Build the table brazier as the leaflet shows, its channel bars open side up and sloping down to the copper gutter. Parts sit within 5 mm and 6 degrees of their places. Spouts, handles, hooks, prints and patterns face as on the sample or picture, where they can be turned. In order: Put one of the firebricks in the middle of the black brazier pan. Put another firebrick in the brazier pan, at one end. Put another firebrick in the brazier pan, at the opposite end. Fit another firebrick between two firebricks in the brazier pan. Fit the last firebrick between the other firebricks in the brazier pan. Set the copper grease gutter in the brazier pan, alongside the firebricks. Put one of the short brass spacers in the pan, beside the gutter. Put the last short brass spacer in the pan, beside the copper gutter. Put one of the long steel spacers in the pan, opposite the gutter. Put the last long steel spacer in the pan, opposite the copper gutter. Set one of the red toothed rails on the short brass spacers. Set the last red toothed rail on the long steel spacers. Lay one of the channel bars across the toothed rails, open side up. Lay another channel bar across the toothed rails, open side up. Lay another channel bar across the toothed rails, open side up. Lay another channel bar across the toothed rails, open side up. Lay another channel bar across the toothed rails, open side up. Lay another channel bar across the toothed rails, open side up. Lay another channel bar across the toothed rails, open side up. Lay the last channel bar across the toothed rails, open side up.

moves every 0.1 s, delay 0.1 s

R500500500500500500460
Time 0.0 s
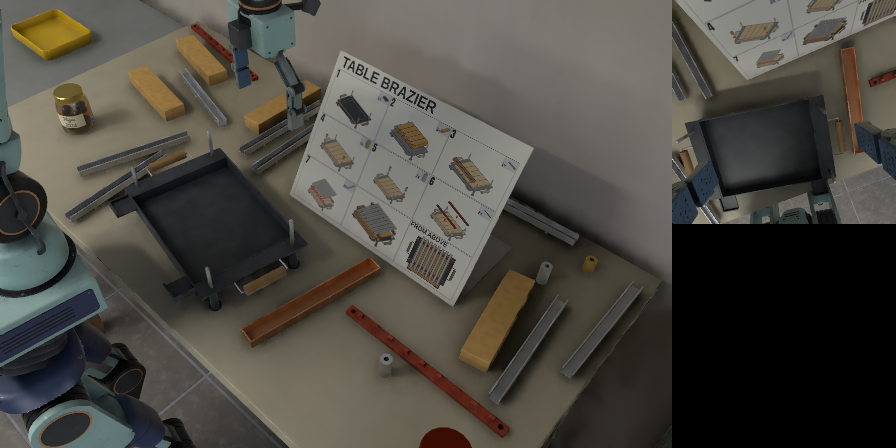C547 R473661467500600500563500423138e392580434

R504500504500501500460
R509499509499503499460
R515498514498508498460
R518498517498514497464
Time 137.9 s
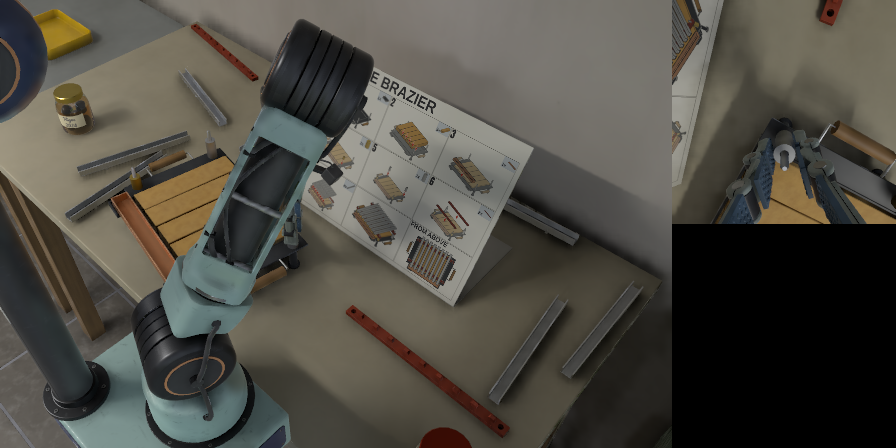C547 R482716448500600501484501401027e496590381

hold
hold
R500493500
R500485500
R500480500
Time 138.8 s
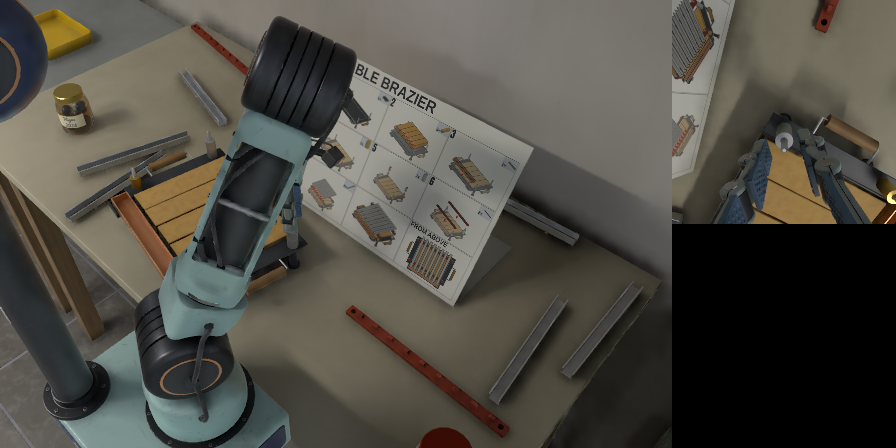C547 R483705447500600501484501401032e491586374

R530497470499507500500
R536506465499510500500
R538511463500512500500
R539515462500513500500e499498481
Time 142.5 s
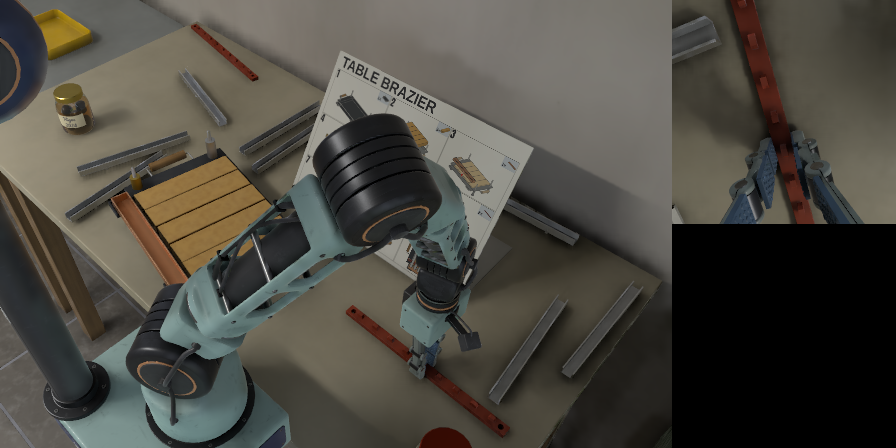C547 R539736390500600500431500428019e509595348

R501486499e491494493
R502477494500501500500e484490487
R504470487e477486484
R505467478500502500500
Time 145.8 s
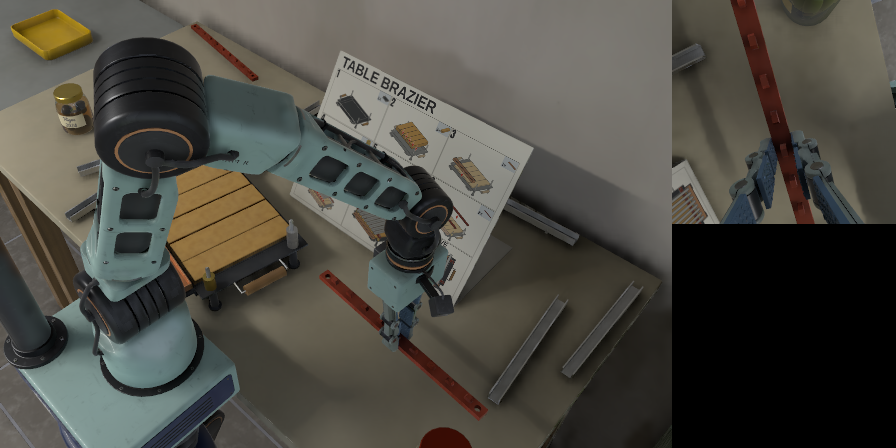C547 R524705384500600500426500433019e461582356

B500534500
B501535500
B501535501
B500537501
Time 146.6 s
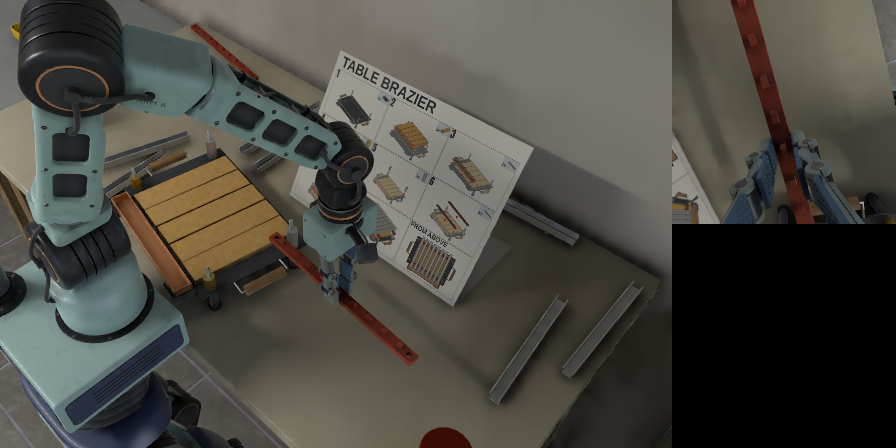C547 R501705406500600500426500433019e439582378

R500499500 B501539500
B501540500
B501541500
B500541500
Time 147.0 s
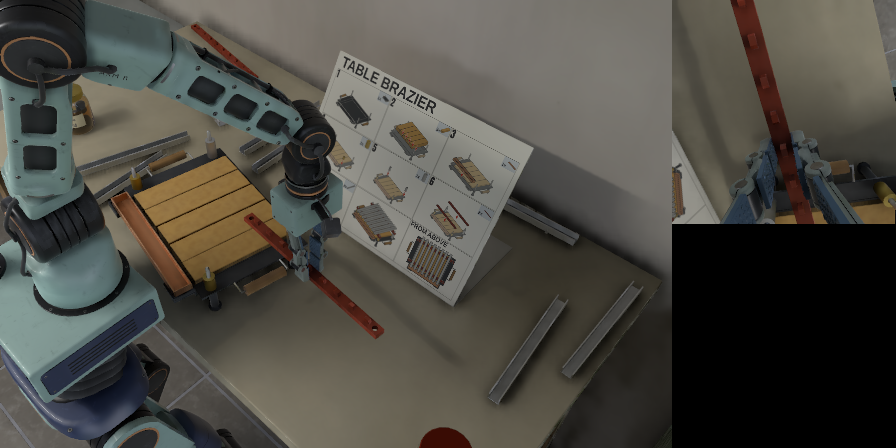C547 R489705419500600500426500433019e426582389

B500540500
B500540500
B500539500
B500540500
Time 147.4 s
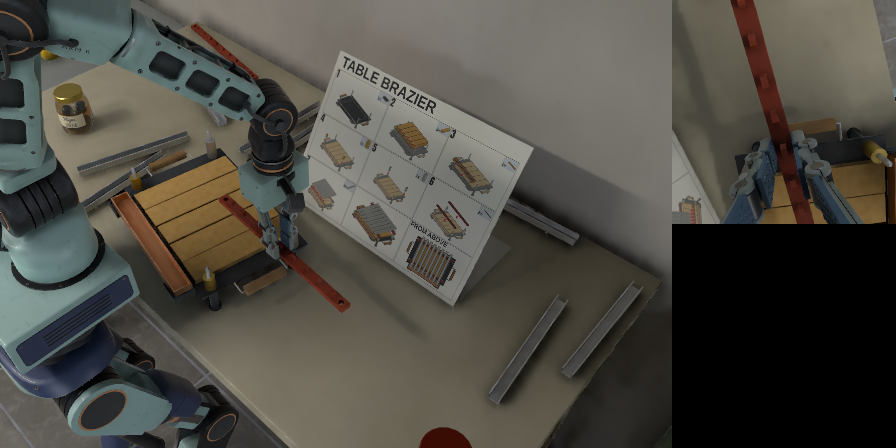C547 R476705431500600500426500433019e414582402

B501538500
B501537500
B500536500
B500536500
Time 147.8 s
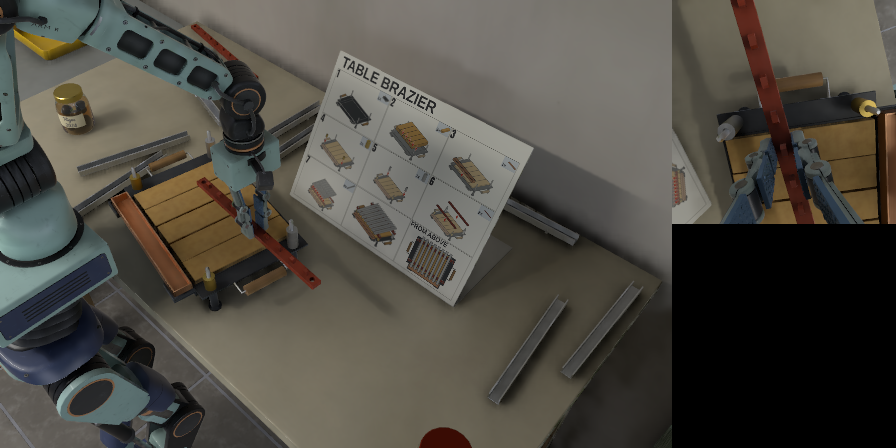C547 R464705442500600500426500433019e401582414

B500534500
B500534501
B500532501
B501531500
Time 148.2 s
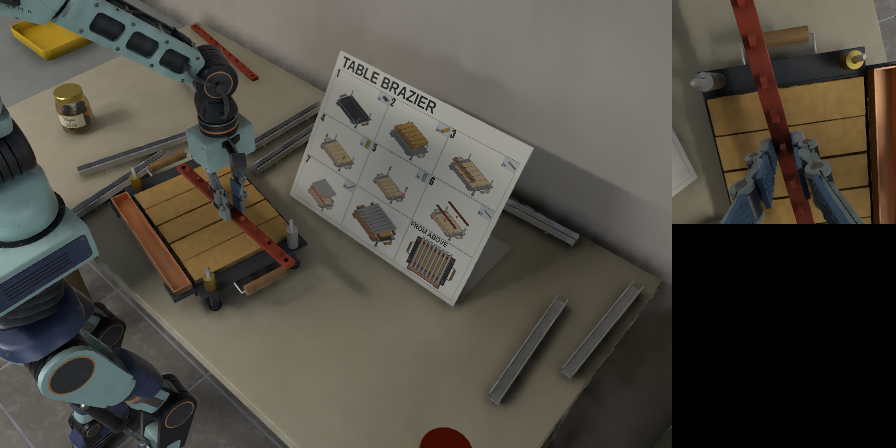C547 R454705452500600500426500433019e390582424

B501529500
B500527500
B500526500
B500525500
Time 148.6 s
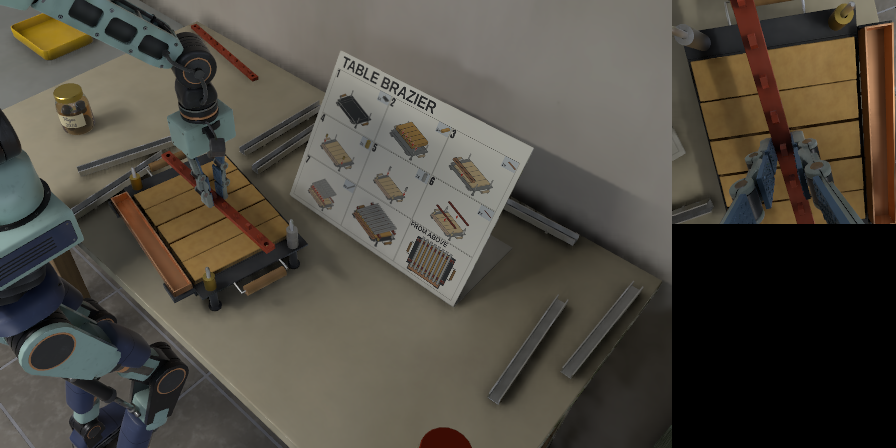C547 R444705462500600500426500433019e381582433

B500523500
B500521500
B500518500
B500517500
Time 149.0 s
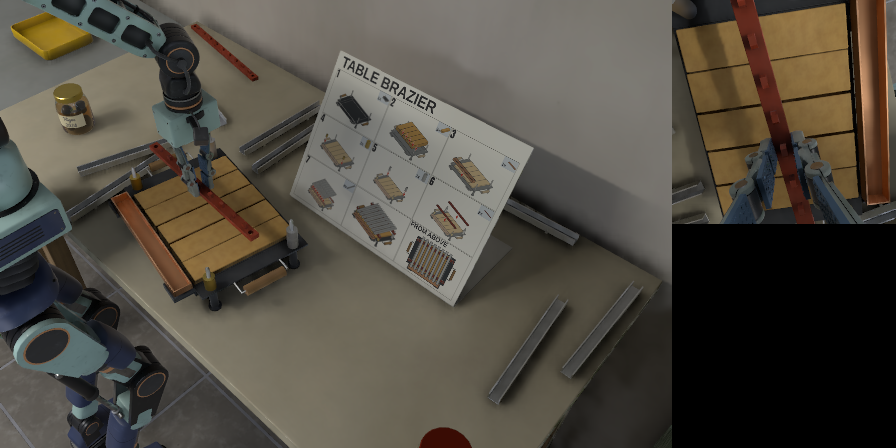C547 R437705468500600500426500433019e373582440

B500515500
B500513500
B500510500
B500508500
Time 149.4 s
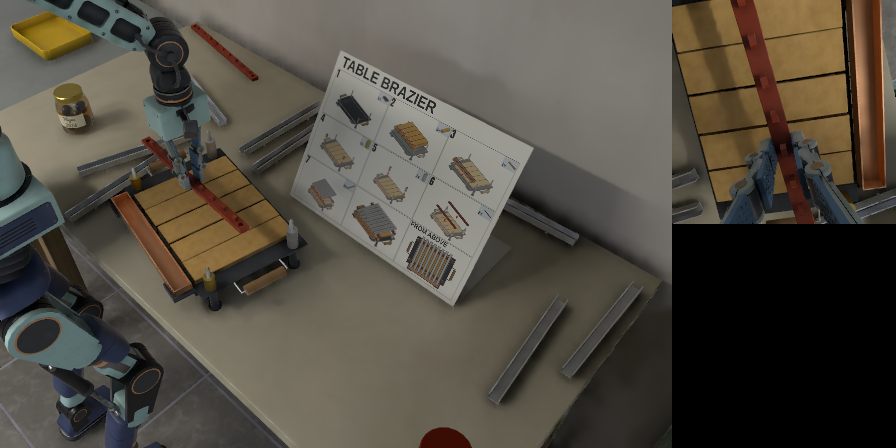C547 R432705473500600500426500433019e368582445

B500506500
B501504500
hold
hold
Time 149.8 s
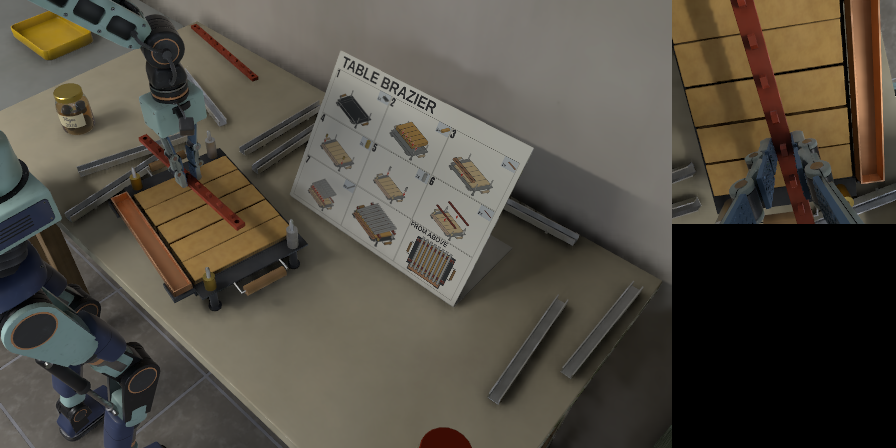C547 R430705474500600500426500433019e367582447

B499501500
B499502500
B500503500
B501504500
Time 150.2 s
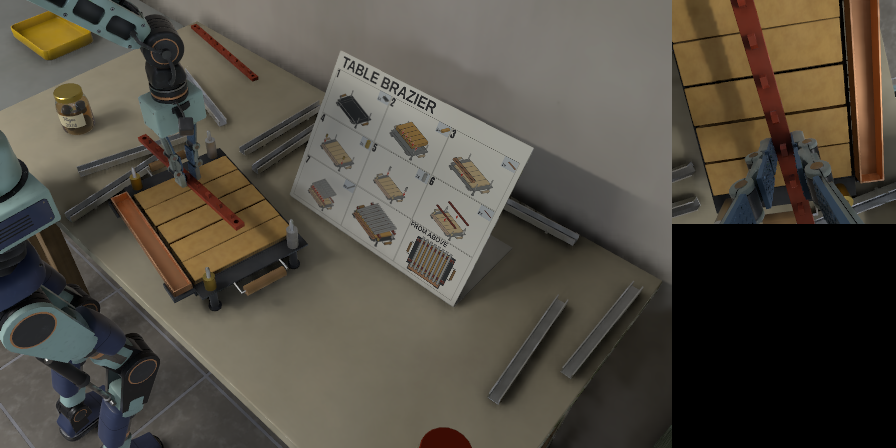C547 R430705474500600500426500433019e366582447

B500505500
B500506500
B500507500
B500507500
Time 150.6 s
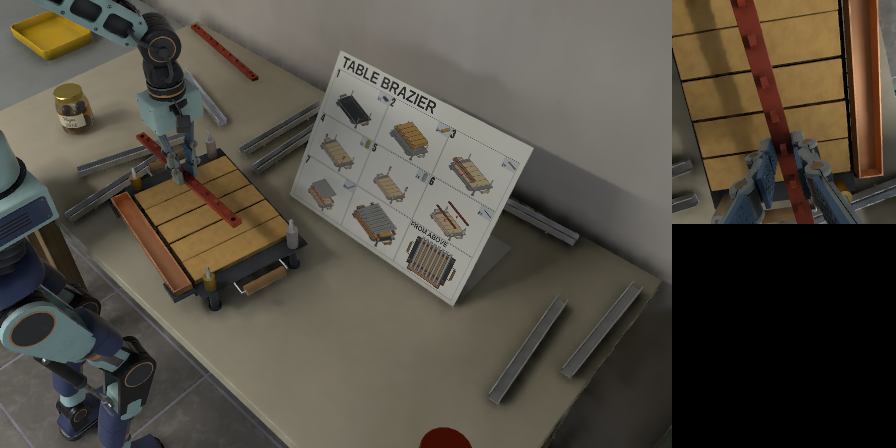C547 R428705476500600500426500433019e365582448

B500508500
B500509500
B500509500
B500509500
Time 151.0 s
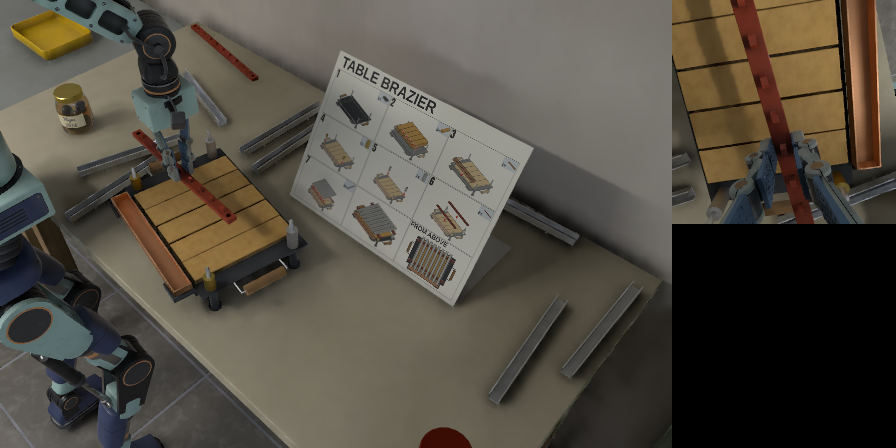C547 R426705479500600500426500433019e362582451

B500510500
B500510500
B500511500
B500511500
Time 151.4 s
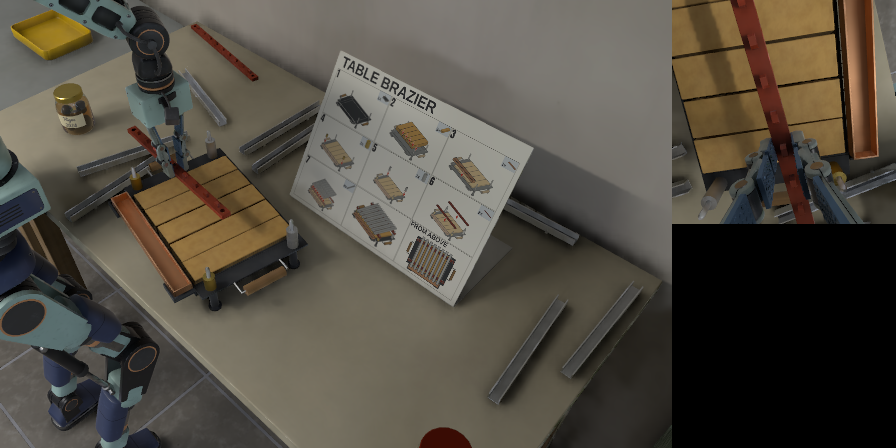C547 R423705482500600500426500433019e359582454

B500511500
B500510500
B500510500
B500510500
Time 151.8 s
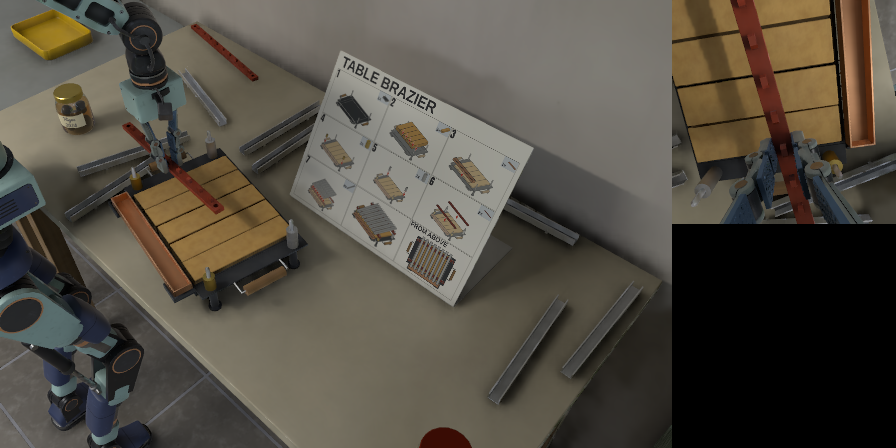C547 R419705485500600500426500433019e356582457

B500510500
B501510500
B501510500
B500509500
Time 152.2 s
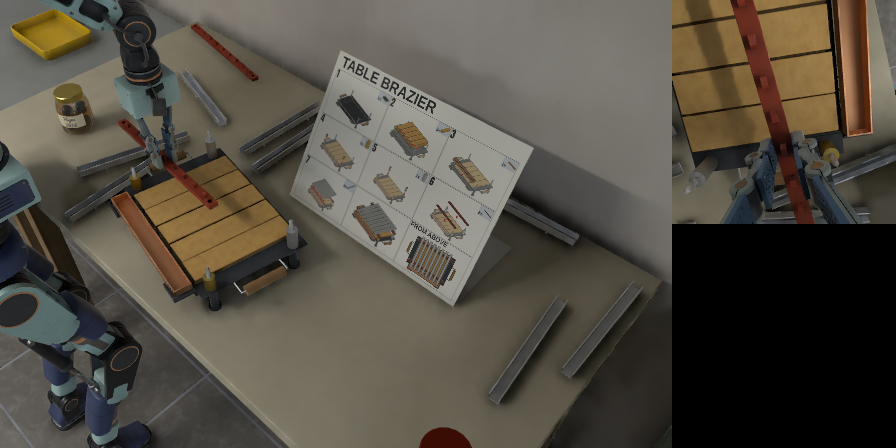C547 R416705488500600500426500433019e353582460

B500508500
B500508500
B500508500
B500507500
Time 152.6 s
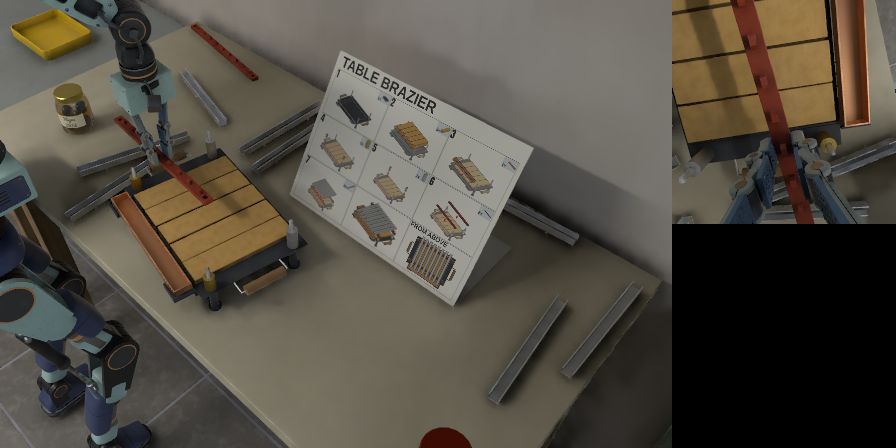C547 R413705490500600500426500433019e350582463

B500505500
B500504500
B500504500
B500503500
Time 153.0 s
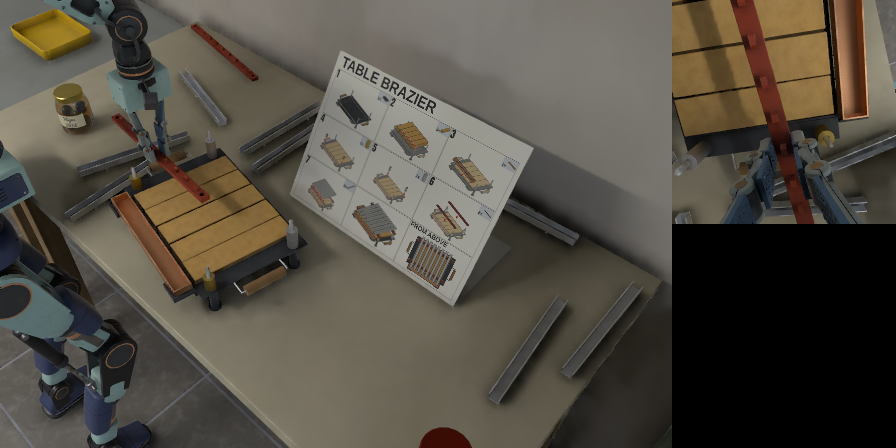C547 R412705492500600500426500433019e348582464

B500502500
hold
hold
hold
hold
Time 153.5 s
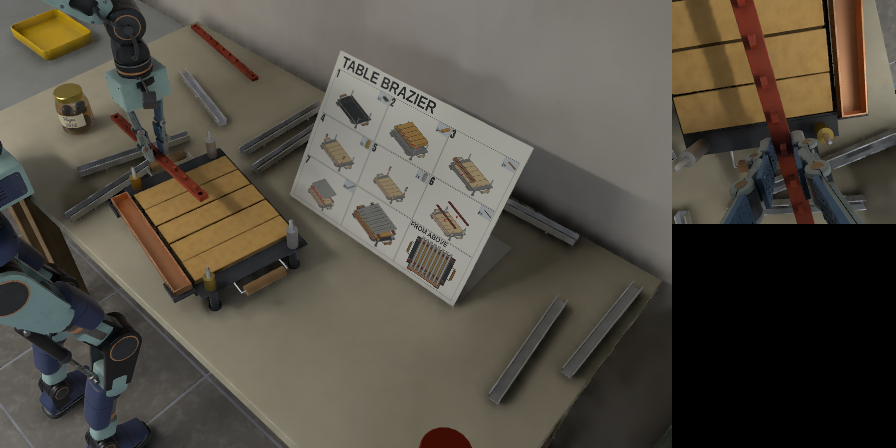C547 R411705492500600500426500433019e347582465

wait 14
R501498493
R503497483500501500500
R506496471500503500500
R508495462500504500500
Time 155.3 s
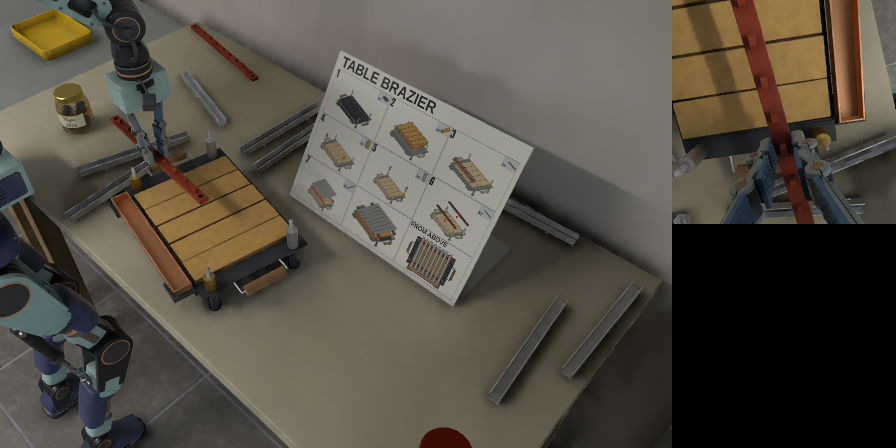C547 R412705489500600500426500433019e346582464

R509495455500505500500
R510495452500505500500e497504482
R510496453500505500500
R509499459500504500500
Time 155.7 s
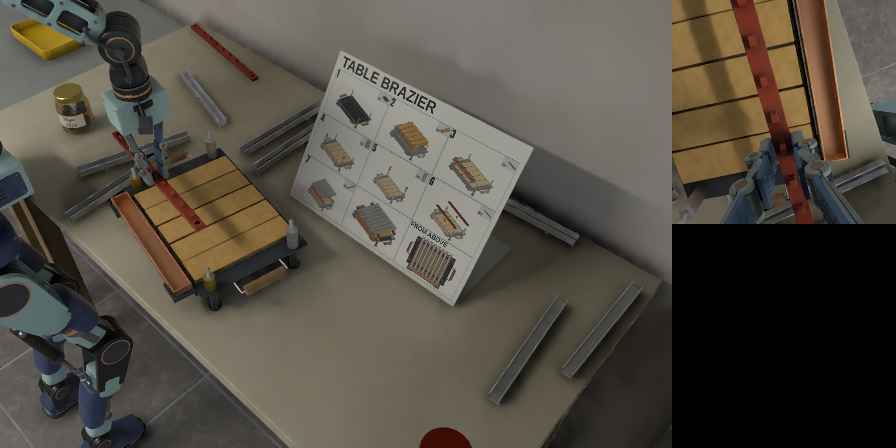C547 R415703471500600500422500438019e345583458

R505504472
R503507484
R502504494
R500501499
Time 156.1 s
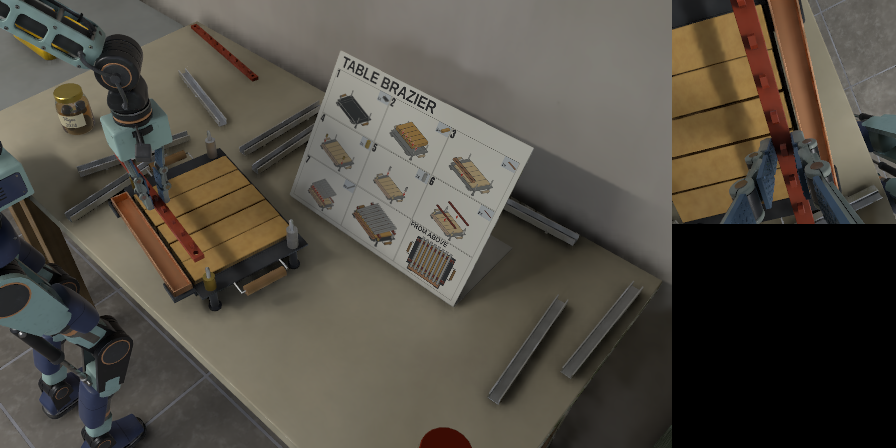C547 R418705457500600501419500441019e346585452

hold
hold
hold
R502499499
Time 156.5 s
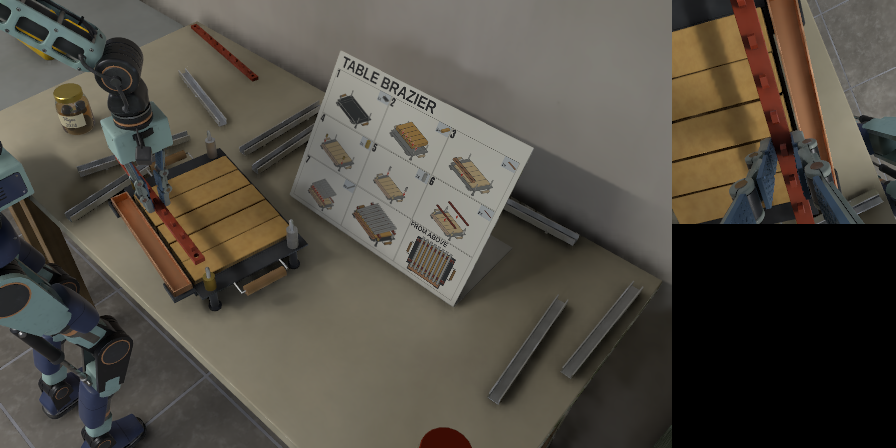C547 R418705457500600500419500441019e346585452

R504500498
R504500497
R504500497500501499500
R504500498
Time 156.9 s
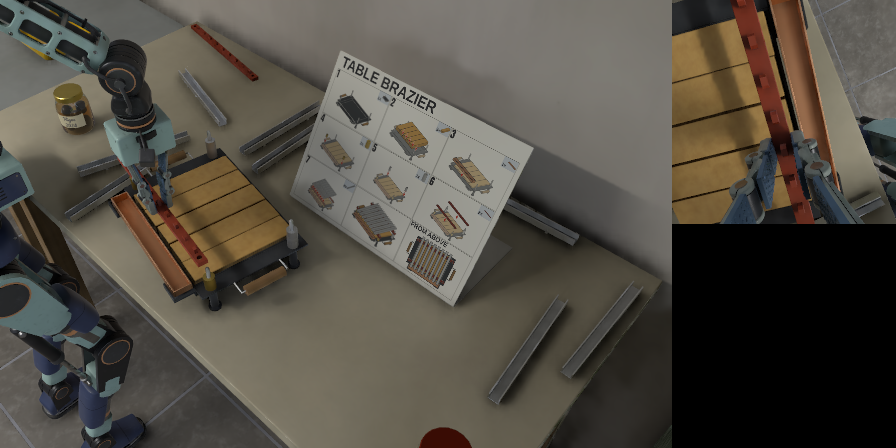C547 R420706456500600500419500441019e347586451

R504501498
R504501497
R504501497
R503501498
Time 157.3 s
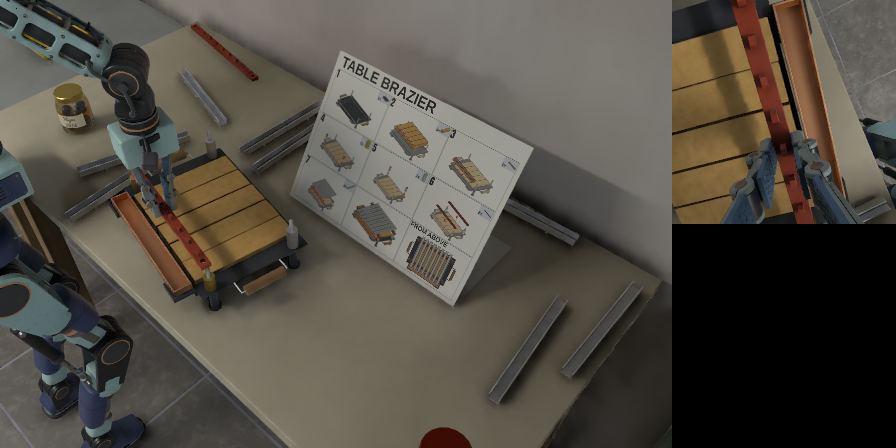C547 R421707455500600500419501441019e349587450

R503502498
R502502499
R501503499
R500504500
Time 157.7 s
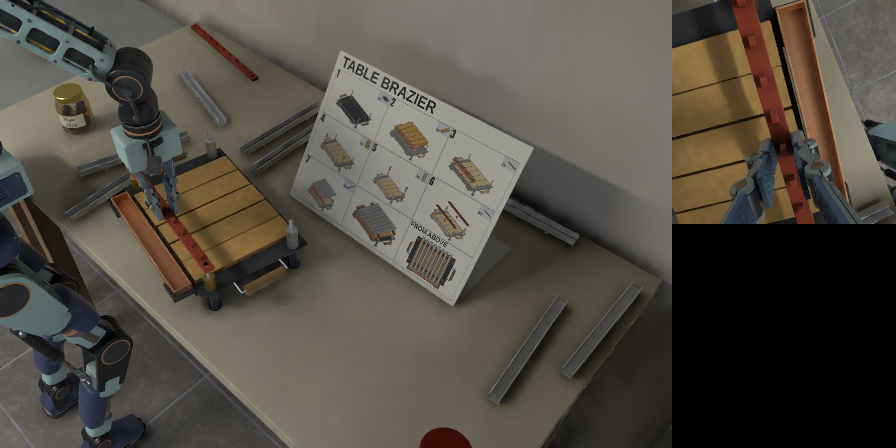C547 R423708454501600500419501441019e350588449

R500504500
R500504500
R500504500
R500504500
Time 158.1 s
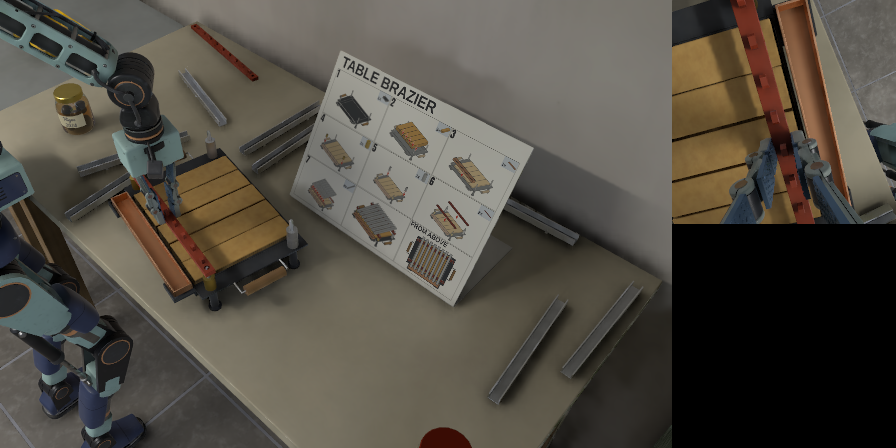C547 R423710454501600500419501442019e351589448

R499504500
R499504500
R500504500e503503496
R500504500e503503496
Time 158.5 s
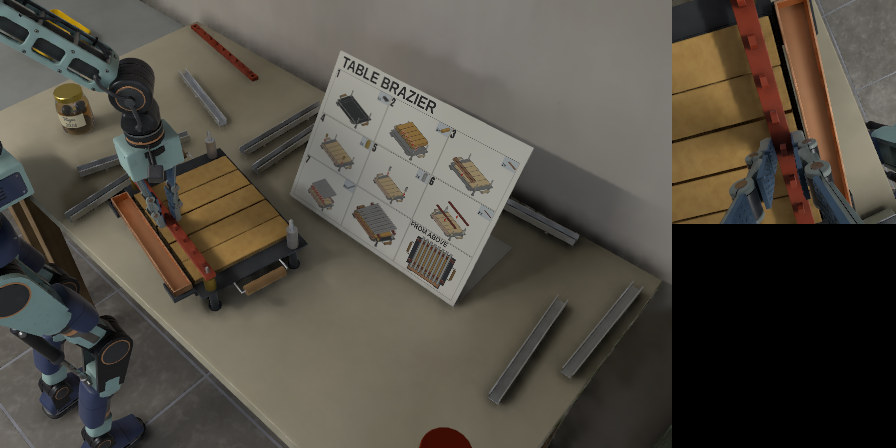C547 R423713454501600500419501441019e352589448

R500503500e502502498
Re501501499
hold
hold
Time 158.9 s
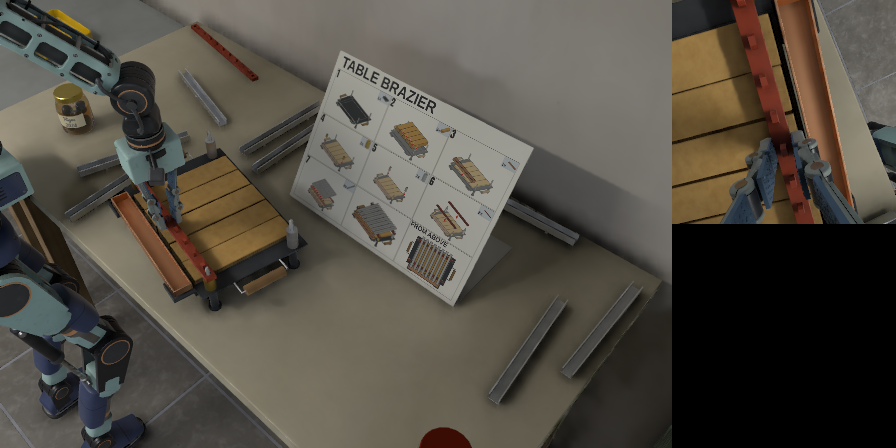C547 R423714454501600500419501441019e353590447

R500500500500500500510
hold
hold
hold
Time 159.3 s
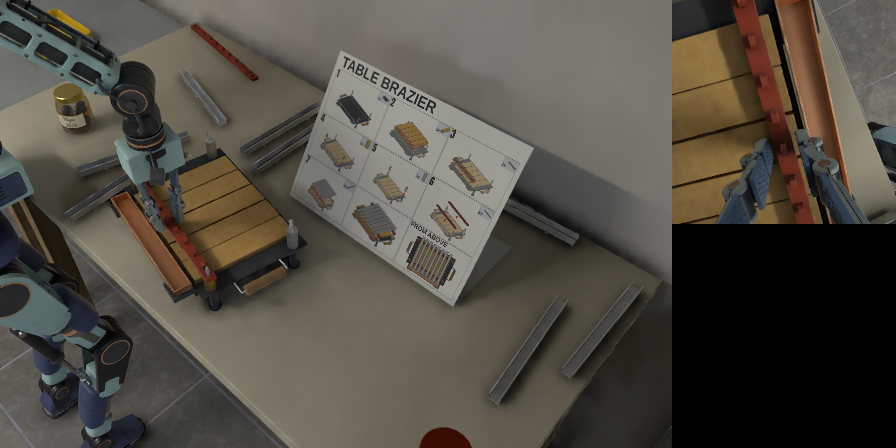C547 R423714454501600500419501441029e353590446

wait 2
R500493500
R499484502500500500471
R498478511
R496478523
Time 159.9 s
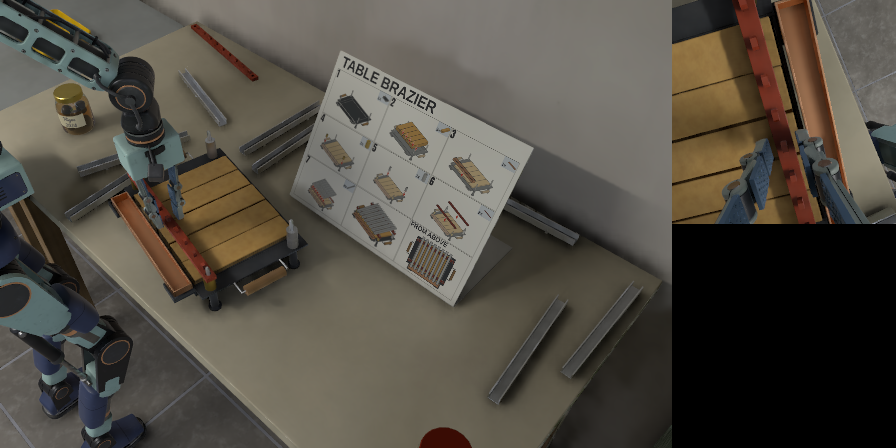C547 R423711454501600500419501441027e352589448

R494484537
R491492546501500499500e494492520
R491498550e496493518
R491501551502500498500e499495517
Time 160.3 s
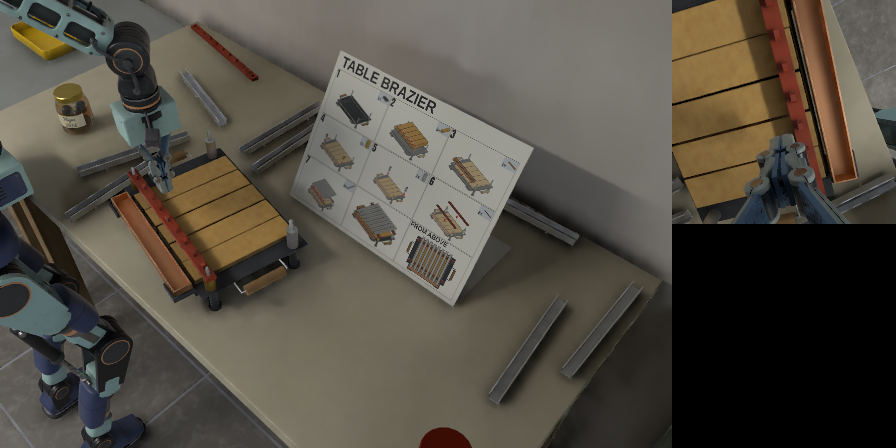C547 R420704469501600500419501441000e348584457

R491504552502500498500e501496516
R490506552502500498500e503498515
R491506551502500498500e505499514
R492506551503500498500
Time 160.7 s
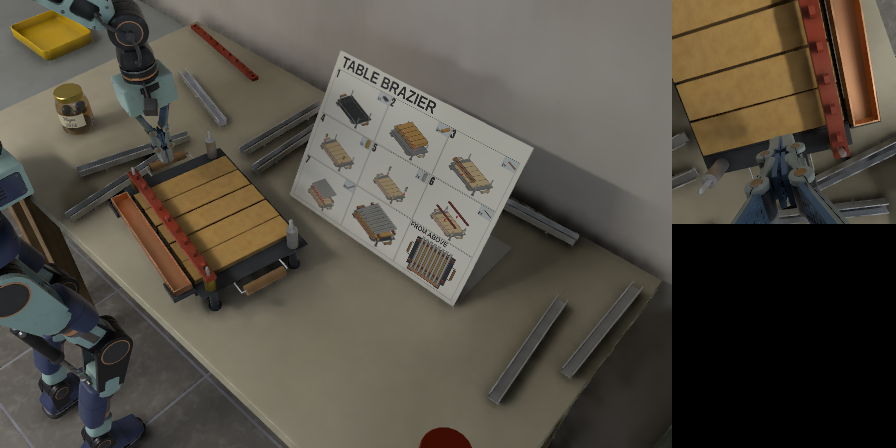C547 R416705492505600502419505441000e348582464

R492506552503499498500
R492506551502499498500
R494506552502500498500
R495506553502500498500
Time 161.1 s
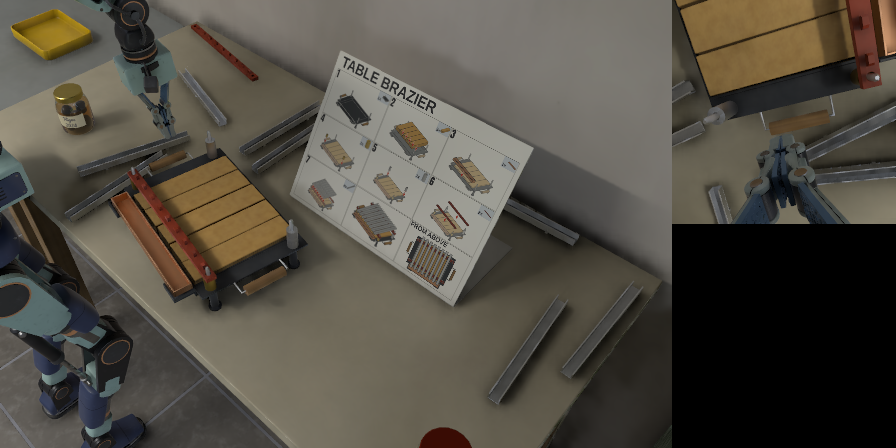C547 R413708511507600505420509441000e352583471

R497506552503500498500e519507516
R497506552503500497500e520508518
R499506551502500497500e519509522
R499506552502500498500
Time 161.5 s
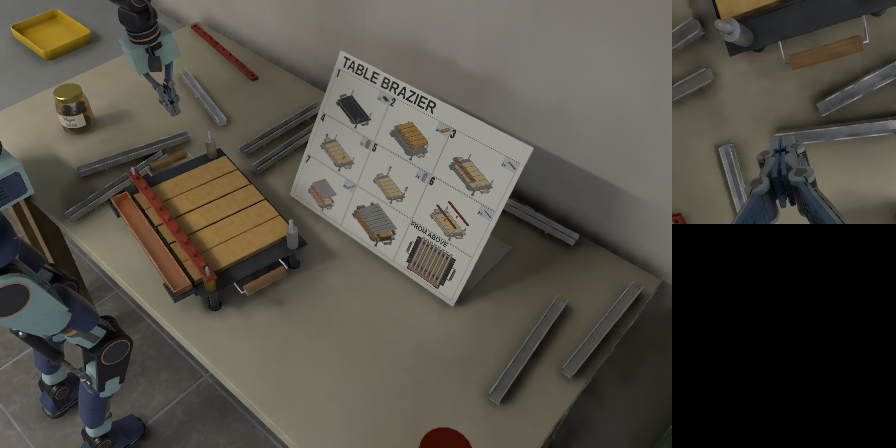C547 R411710534510599507420513442000e361585480

R501506552502500498500
R502506552503500497500
R503506552503499497500
R505505552502499497500e516517529
